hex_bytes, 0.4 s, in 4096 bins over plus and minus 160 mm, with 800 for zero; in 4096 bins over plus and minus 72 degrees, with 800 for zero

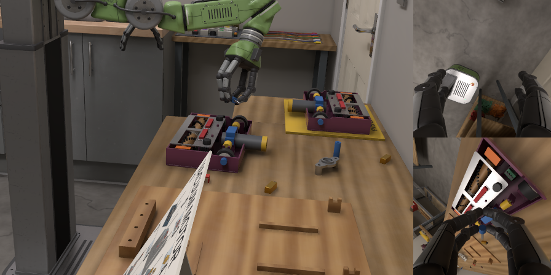R 75 401 1384, -32 85 -43, 77 50 41, 0, tips 18 -5 146, 18 8 146, -18 14 147, -18 -13 146. L -235 439 2175, 0 100 0, 96 0 29, 126, tips 18 74 147, 18 -74 147, -18 -74 147, -18 74 147. Base. Camera 524, 1 35 94, 100 -4 0

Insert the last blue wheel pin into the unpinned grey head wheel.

B6FBB462E78F900ADEFFF800800800800800800800800800800800800805800802800800800000800800800800800800800800800800800800800800800
